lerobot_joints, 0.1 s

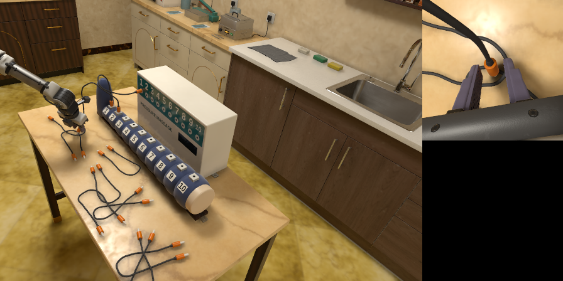R joints -80 103 116 126 -58 -66 95, 642 222 840, 27 33 -91, 50 -85 -16, 29. Torso joints 670. Base. Camera 281 -960 1687, 58 56 -59, 75 -64 13
{"j1.pos": -80.0, "j2.pos": 103.2, "j3.pos": 116.1, "j4.pos": 126.1, "j5.pos": -58.1, "j6.pos": -66.2, "j7.pos": 95.2, "grip.pos": 27, "t1.pos": 670.3, "forward.pos": 0.0, "left.pos": 0.0, "turn_left.pos": 0.0}

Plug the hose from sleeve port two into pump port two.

{"j1.pos": -79.6, "j2.pos": 102.2, "j3.pos": 117.1, "j4.pos": 125.1, "j5.pos": -57.0, "j6.pos": -65.8, "j7.pos": 95.2, "grip.pos": 27, "t1.pos": 670.4, "forward.pos": 0.1, "left.pos": 0.0, "turn_left.pos": 0.0}
